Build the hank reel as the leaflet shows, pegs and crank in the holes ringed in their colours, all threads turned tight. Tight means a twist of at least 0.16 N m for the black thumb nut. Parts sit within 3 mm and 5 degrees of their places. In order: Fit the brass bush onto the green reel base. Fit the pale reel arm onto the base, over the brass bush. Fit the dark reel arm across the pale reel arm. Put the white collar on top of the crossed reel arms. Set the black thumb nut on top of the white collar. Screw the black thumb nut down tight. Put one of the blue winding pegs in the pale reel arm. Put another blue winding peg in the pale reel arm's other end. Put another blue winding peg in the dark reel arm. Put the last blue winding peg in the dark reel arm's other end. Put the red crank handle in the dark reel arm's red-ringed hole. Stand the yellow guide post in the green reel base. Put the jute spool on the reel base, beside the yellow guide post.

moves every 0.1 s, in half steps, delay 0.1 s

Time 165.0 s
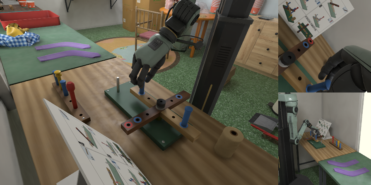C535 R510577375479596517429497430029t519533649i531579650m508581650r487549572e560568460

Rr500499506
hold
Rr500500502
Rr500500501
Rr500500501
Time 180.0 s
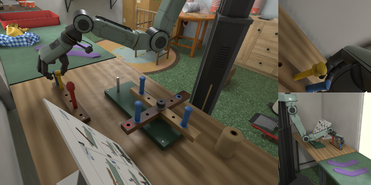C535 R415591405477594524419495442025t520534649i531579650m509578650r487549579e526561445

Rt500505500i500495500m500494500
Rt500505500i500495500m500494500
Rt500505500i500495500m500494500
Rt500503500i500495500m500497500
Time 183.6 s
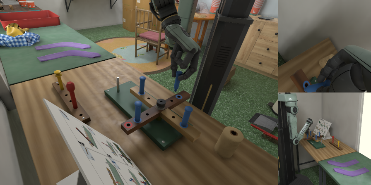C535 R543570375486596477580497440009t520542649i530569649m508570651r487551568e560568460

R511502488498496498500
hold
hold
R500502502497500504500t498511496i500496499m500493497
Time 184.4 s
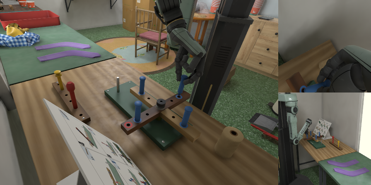C535 R546572373484595474582498442008t519542649i531568649m508570651r487551568e560568461

R498516500
R500514500
R500510500
R500506500
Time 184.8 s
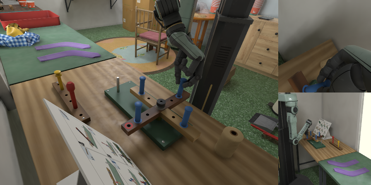C535 R546575373484595474582498442008t519542649i531568649m508571651r487551568e561568463

hold
R500500500
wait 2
R500506500
R500514500
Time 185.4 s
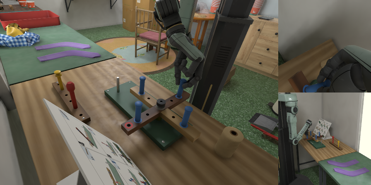C535 R546575373484595474582498442008t519542649i531568649m508571651r487551568e562567463

Rt500512497i499498499
hold
hold
hold
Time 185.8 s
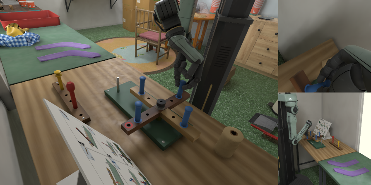C535 R546577373484595474582498442009t519542649i531568649m508571651r487551568e562567464

Rt500506499i500498500m500496499
R500502500t500499500i500499500m500499500
Ri500501500m500501500
hold
Rt500500499i500502500m500501500
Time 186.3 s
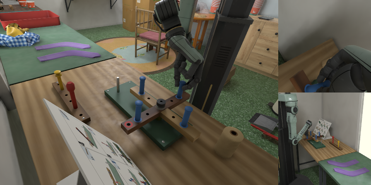C535 R546577373484595474582498442011t519540649i531568650m508571651r487551568e562567464

Rt500499500i500502500m500501500
Rt500495500i500506500m500505499r500500501
Rt500491500i500509500m500508499r500498505
Ri500509500m500508499r500499506
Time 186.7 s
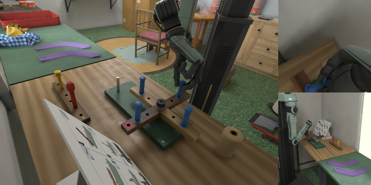C535 R546577373484595474582498442015t519538649i531572650m508574651r487551568e562567464

Rr500499507
Rr500499506
Rr500499505
hold
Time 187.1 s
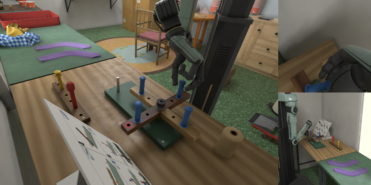C535 R546577373484595474582498442031t519531649i531580650m508582650r487549576e562567464

Rr500500502
hold
hold
R503478507t501497500i500504500m500503500
R504458511t501494500i500507500m500506500
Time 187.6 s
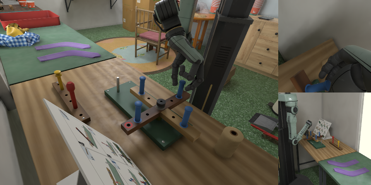C535 R546575373484595474582498442033t519530649i531581650m508582650r487549580e562567464

R490456500500502500500
R466460485500506500500
R440464476502512498500t500499500
R418468469503516496500
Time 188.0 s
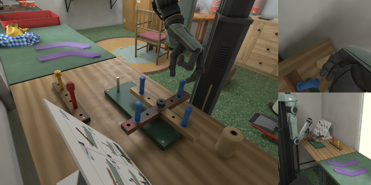C535 R541567372484595474580497440044t520525649i531587650m508588650r487549580e559568458

R406472471500520498500
R403476475500524500500
R402482478500524500500
R402486482500524502500
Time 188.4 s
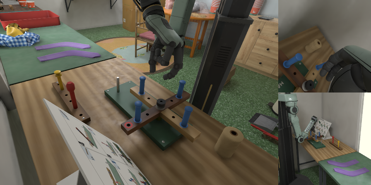C535 R520561366482596478569496428044t520525649i531588650m508588650r487549580e548566445

R399490484500526502500
R399494486500526502500
R398496490499524504500
R400500492499522506500
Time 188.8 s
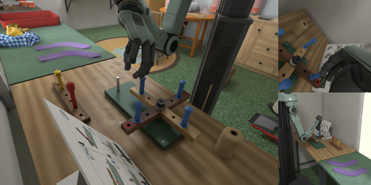C535 R498559363478596481554496416044t520525649i531588650m508588650r487549580e537563439

R399504494499520504500
R399506496499516504500
R400510500
R399516506
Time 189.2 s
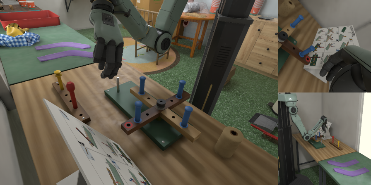C535 R475560362474595484543497410044t520525649i531588650m508588650r487549580e528560436

R400524513
R407532518
R426540524
R446544526
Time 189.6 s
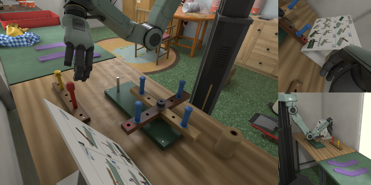C535 R454566365474595484543497410044t520525649i531588650m508588650r487549580e517555435

R468546516
R484544501
R489544492
R491540492
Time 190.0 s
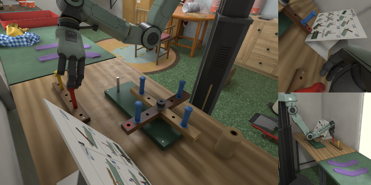C535 R447577367474595484543497410044t520525649i531588650m508588650r487549580e515555437

R495526497
hold
hold
hold
